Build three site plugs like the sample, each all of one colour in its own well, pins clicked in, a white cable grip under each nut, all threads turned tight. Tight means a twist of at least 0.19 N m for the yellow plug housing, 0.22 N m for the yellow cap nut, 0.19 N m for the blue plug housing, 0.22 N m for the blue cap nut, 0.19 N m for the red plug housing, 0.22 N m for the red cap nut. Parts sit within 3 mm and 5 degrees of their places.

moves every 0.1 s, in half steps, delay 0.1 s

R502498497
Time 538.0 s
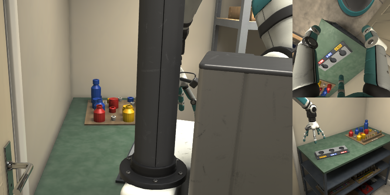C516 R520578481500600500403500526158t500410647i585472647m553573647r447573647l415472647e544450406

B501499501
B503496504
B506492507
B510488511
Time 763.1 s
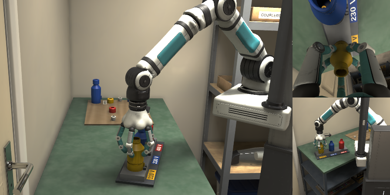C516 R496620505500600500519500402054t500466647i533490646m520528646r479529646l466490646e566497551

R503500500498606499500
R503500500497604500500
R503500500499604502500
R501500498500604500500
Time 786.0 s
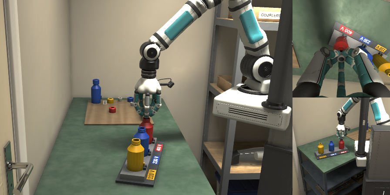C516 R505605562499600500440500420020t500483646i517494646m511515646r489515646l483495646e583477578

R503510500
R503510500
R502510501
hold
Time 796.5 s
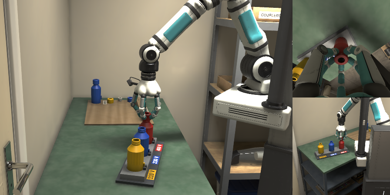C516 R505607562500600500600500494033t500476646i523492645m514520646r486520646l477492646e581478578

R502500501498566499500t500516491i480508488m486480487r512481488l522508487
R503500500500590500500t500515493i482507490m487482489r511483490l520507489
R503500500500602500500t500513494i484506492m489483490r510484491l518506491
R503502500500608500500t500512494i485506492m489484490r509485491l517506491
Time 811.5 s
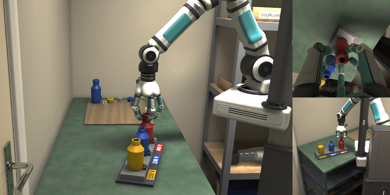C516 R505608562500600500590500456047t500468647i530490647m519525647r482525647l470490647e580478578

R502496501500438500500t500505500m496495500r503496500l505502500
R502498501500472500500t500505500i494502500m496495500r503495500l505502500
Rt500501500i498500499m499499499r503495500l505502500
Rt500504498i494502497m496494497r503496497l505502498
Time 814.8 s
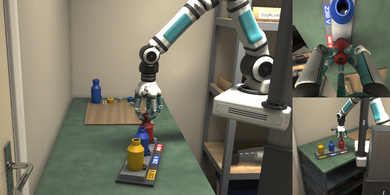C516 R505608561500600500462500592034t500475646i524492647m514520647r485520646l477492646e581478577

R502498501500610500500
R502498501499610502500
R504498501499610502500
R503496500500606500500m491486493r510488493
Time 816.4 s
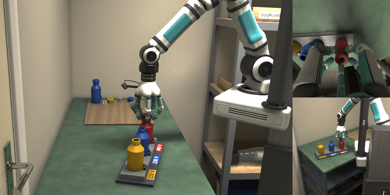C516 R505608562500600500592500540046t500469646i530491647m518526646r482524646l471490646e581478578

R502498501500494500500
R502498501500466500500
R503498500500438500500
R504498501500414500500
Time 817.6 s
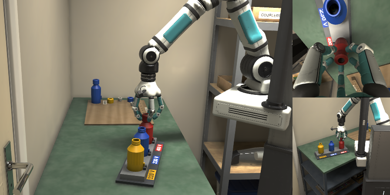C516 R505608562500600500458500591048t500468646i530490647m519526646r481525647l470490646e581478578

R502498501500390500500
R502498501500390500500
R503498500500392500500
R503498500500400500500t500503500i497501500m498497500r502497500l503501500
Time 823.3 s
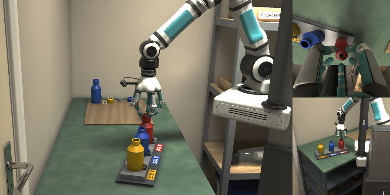C516 R505602562500600500573500569048t500468646i530490646m519525647r481526646l470490647e584476578

hold
hold
hold
Rt500503501i500500501m500500501r501499501l500501501
Rt500516501i498502503m497496501r502499503l500502504
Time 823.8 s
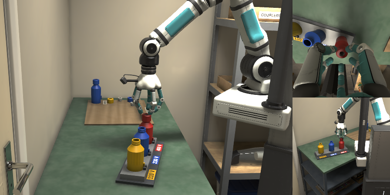C516 R505600562500600500573500569048t500468647i530490646m519525647r481526646l470490647e585476578

Rt500536496i496504507m497497506r504497507l498504507
Rt500548486i495505507m496496508r505497507l505507507
Rt500539484m497497506l506507504
Rt500521488i496503501r504496501
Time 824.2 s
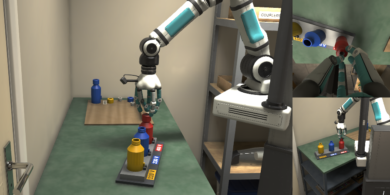C516 R505600562500600500573500569030t500510641i529494654m517524655r484525654l468494655e585476578

Rt500507495i495503500r504496500
Rt500500499i496502499m498498499r503497499l503501499
Rt500494505i489502490m495493492r506490490l508501492
Rt500490507i494499476m498496476r502494476l506497476
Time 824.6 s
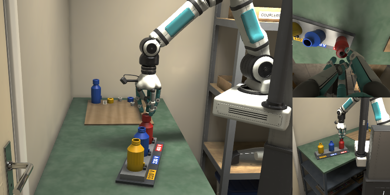C516 R505600562500600500573500569030t500522633i523497654m514520655r489520654l475498655e585476578

Rt500481512i502496462m502502460r496501462l502495461
Rt500481511i511494464m505507465r494508463l492493463
Rt500483511
Rt500491505m502505493r498506490
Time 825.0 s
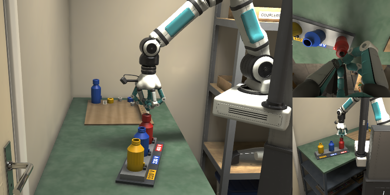C516 R505600562500600500573500569017t500505644i520494613m514518615r486518614l480494614e585476578

Ri504498498m502503497r498503497l496498497
Rm501502496l498499499
R499494507
R494484521502502501500
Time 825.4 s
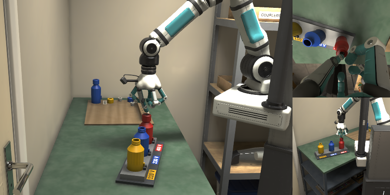C516 R505600562500600500573500569020t500500647i526492608m515521609r484522608l475492608e585476578

R486484547502508504500
R474492583504512505500
R464502609505518506500
R460510621507522511500
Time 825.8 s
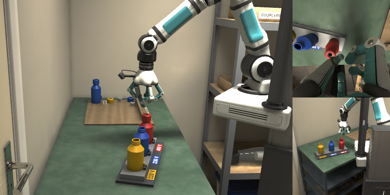C516 R501598575498600502577501564020t500500647i526491608m516522608r484522608l474492608e585476581

R459516622507524513500
R459518622507524513500
R459520622506524512500
R460520623506524512500
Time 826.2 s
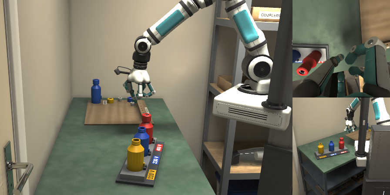C516 R491602601490599507587505549020t500500647i526491608m516522608r484522608l474492608e580478589

R460522623506524515500
R459522622506524515500
R459520622505526516500
R459520622505526516500
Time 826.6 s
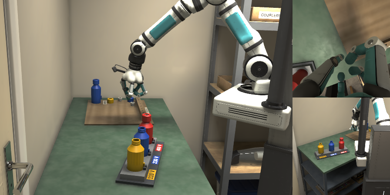C516 R482607627483598513593512534020t500500647i526491608m516522608r484522608l474492608e573483598

R460520623505526516500
R459522622504526518500
R459522622504524518500
R459520622502524517500
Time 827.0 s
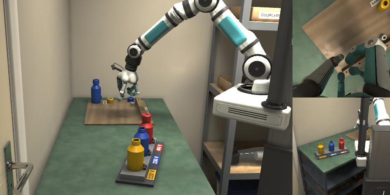C516 R474612653475595519596522516020t500500647i526491608m516522608r484522608l474492608e566491608

R459520622502524517500
R459520622501524518500
R459522622501522518500
R459522622501522518500
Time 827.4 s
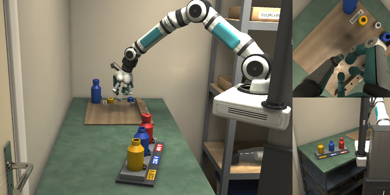C516 R465617679468592524594533499020t500500647i526491608m516522608r484522608l474492608e560502620

R458524619501522518500
R459526615501522518500
R465528602501518516500
R472530582500510510500
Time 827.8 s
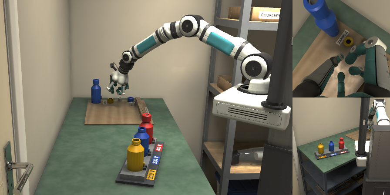C516 R456622705462587530589544485020t500500647i526491608m516522608r484522608l474492608e555519632

R482528557501504506500
R490522533502502504500
R496514512
hold
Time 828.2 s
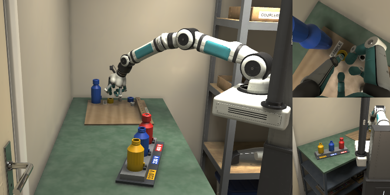C516 R452628716460586531586547482020t500500647i526491608m516522608r484522608l474492608e553535638

hold
hold
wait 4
R500496500
hold
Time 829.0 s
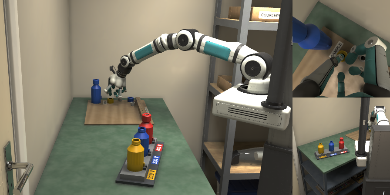C516 R452629716459586532586547482020t500500647i526491608m516522608r484522608l474492608e553536638

hold
hold
R504510498499500502500
R504520498
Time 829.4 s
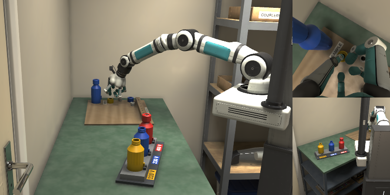C516 R452628716459586532586548482020t500500647i526491608m516522608r484522608l474492608e553536638

R504526498
R503524500
R503520500
R504514498
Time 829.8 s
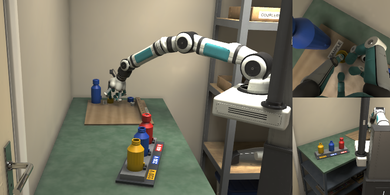C516 R452634715459586531586548482020t500500647i526491608m516522608r484522608l474492608e552539639

R506506492
R511500483
R518498471500498500500
R523496460
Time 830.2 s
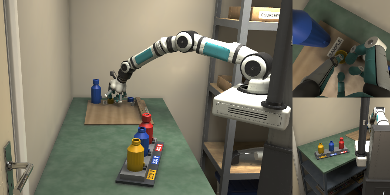C516 R453636713459586531586548482020t500500647i526491608m516522608r484522608l474492608e552538639

R528496451500496500500
R529498446500496500500
R529498446498496499500
R529498449498496499500
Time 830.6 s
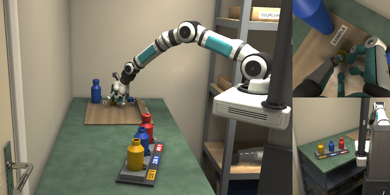C516 R458636703458585530586548485020t500500647i526491608m516522608r484522608l474492608e554526635

R528498451500494500500
R527498452
R522498459500496500500
R519498469
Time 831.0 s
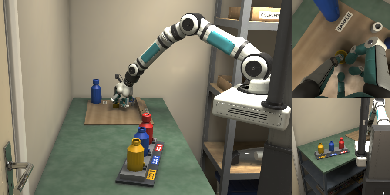C516 R464636692457586529587548487020t500500647i526491608m516522608r484522608l474492608e556517631

R514498478
R508498486498500499500
R504498495495500494500
R500496500491500488500
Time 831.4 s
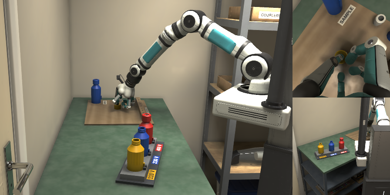C516 R466636688458586528587547488020t500500647i526491608m516522608r484522608l474492608e556514629

R500496503489500481500
R499494502486500479500
R499494502486500476500
R500492503486500476500
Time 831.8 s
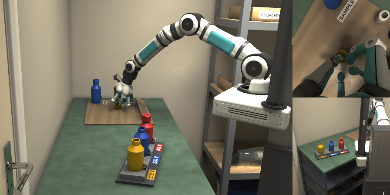C516 R465635688470593520593534484020t500500647i526491608m516522608r484522608l474492608e555517630

R500492503484500478500
R499492504486500479500
R499492502489500481500
R500488500491500485500
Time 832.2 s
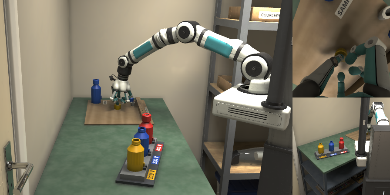C516 R465634688485598510597516482020t500500647i526491608m516522608r484522608l474492608e552526632

R503480500
R503472500
R502472501
R502480501
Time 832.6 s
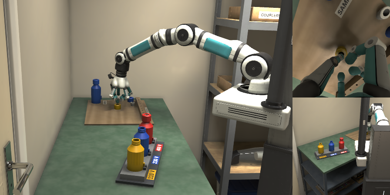C516 R465630688490599507598511481020t500500647i526491608m516522608r484522608l474492608e551529632

R503490500
R503494500
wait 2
Rt500496502i501500505m501501504r500501504l498499505
Rt500474508i515495524m506508521r495508521l484495524
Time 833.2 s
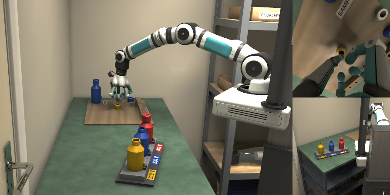C516 R465629688490599507598511481020t500500647i526491608m516522608r484522608l474492608e551528632

Rt500441509i549484535m520527537r481527537l453485536
Rt500429501i573476521m529540533r471540533l424475518
Rt500442493i569478498m531542516r469542516l436479502
Rt500464490i539488488l461487488
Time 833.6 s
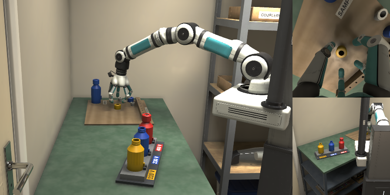C516 R465629688490599507598511481095t500446657i570477645m533545644r467546644l431477645e551528632

Ri514495490l486495491
Ri506498494m503504499r497504499l493498494
Ri504499496l493498493
Ri505498495
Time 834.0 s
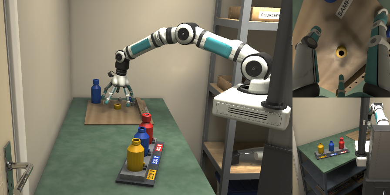C516 R465629688490599507598511481158t500411647i607465634m552572647r448572647l394465635e551528632

R504496501500492500500l496499496
R504492501501482498500l496499496
R508488503502466497500i502499498
R513484510505446496500t500501500i504499496r500499500l497499497
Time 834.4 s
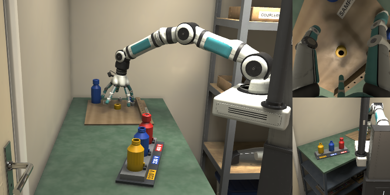C516 R465628688490599507599511487158t500410647i608464633m553573646r447573646l390464632e551528632

R517486513506430495500t500504500m497497500r502497500
R517492513505424494500t500507500m495494500r504494500
R514498511505422494500t500510500m494492500r506492500
R513498510505420494500t500511500m494492500r506492500
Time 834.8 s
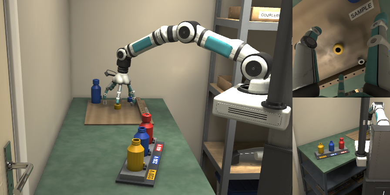C516 R468626690491599506594506534155t500414647i608465633m550569647r449569647l390464632e552526633

R512496507506420495500t500508500m494491500r506492500
R512498507506420495500t500506500m494491500r506491500
R512498507505420494500t500505500m494491500r507491500
R513500510505420494500t500506500m494491500r507491500
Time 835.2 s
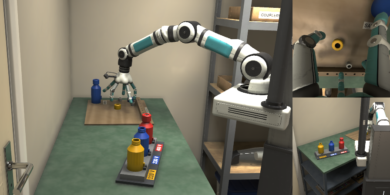C516 R470626692492600505560500580130t500426647i608465633m542559647r457559647l390464632e553526634

R513500510504420495500t500506500m493491500r507491500
R513498510504420495500t500507500m493491500r507491500
R513498510504420495500t500508500m493491500r507491500
R513498510504420495500t500508500m493490500r507490500
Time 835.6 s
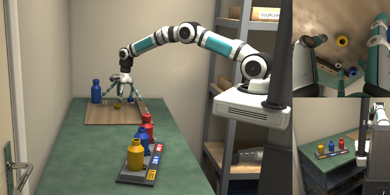C516 R472626694494600504504496600107t500434647i608465633m535548647r465548647l390464632e554527635

R515500509504420495500t500509500m493490500r507490500
R515500509504420495500t500508500m493490500r507490500
R514500511502420497500t500509500m493490500r507490500
R513500510502420497500t500509500m493490500r507490500
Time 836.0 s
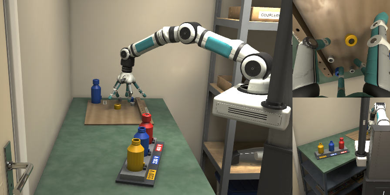C516 R475627696495600503448495585081t500444647i608465633m527537647r474537647l390464632e554528637

R515502509502420497500t500510500m493491500r507491500
R515502509502420497500t500511500m493491500r507491500
R514500511502420497500t500511500m496495500r503495500
R513500510502420497500t500511500m497495500r503495500
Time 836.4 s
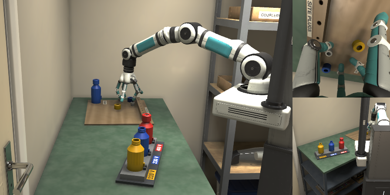C516 R477627698496600502409495542055t500456647i608465633m518526647r482526647l390464632e555528638

R514502508502420497500t500511500m498497500r502496500
R512502507502420497500t500511500
R512502507501420496500t500503499m497496499r503497499
R511502509500420497500t500506497i502499498m496494497r504495497l499500499
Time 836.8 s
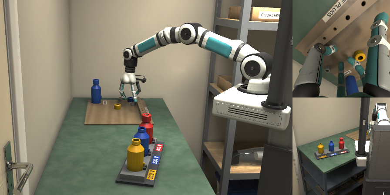C516 R480628700497600502401497484038t500470647i608465633m515521647r485521647l390464632e556528639

R513502510500420497500t500503500i504499496m500500499r500500499l497499497
R514500508501420498500i502499498m501502501l497499498
R514502508501422498500r498503501
R514504511501424498500m501501501l497499497
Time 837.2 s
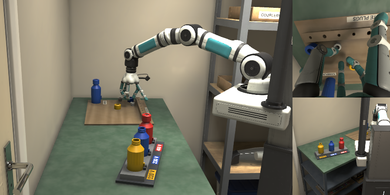C516 R482629702499600501427500432032t500475646i608465633m514519646r486519646l390464632e556530640

R516508512498432499500
R517510511498444499500i504499496
R514512508500460500500
R509508505500474500500i503499498
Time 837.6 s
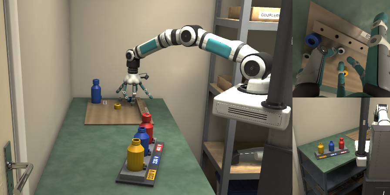C516 R485631704500600500468500405034t500475647i608465634m515520647r485520646l388464630e557531642

R504504501500488500500
R503500500500496500500i504499496
hold
hold
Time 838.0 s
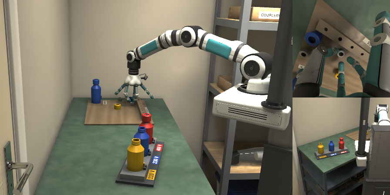C516 R486632705500600500480500402034t500475647i610464632m515520647r485520646l388464629e557532642

hold
R503510500i501500499
R502522501t500502500m499498500r500499501
R502524501t500506500m497496500r502497501
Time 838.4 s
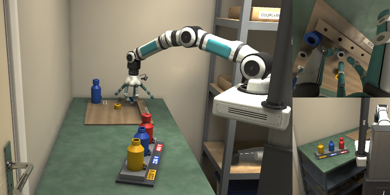C516 R486634705500600500480500402034t500475647i612464629m515520647r485520646l388464629e557532642

R503518500m497496500r505494500
R503510500t500506500m496495500r504495500
Rt500505500m496495500r504495500
Rt500504498m498497498r502497498
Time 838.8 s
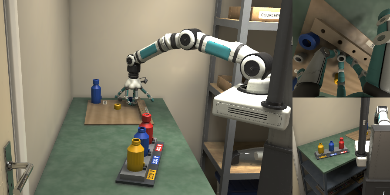C516 R486637705500600500480500402023t500481647i613464629m512516648r488516647l388464629e557535643

Rt500509494i497501503m495493495r505493495l504501503
Rt500515490i495502505m492489491r508489491l506502505
Rt500516490i494502505m491488492r508488492l506502505
Rt500515491i494502505r508489493l506502505
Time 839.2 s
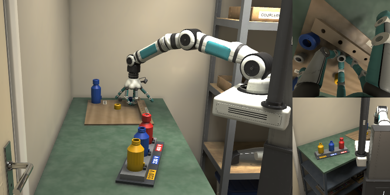C516 R486637705500600500480500402021t500482646i610465632m511515646r489515646l392465633e557536643

Ri494502505l506502505
R503494500i494502505l506502504
R504480498i494502504l506502504
R504460495i494502504l506502504
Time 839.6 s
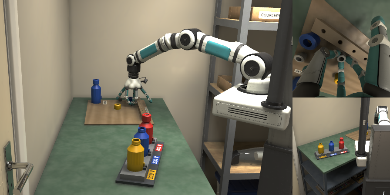C516 R486637705500600500480500402021t500483646i603467638m511515646r489515646l399467638e557535643

R503430482i493502504l507502504
R505406464500502500500i493502504l507502504
R509400436i494502503l506502503
R511414410500504500500i495501503l505502503
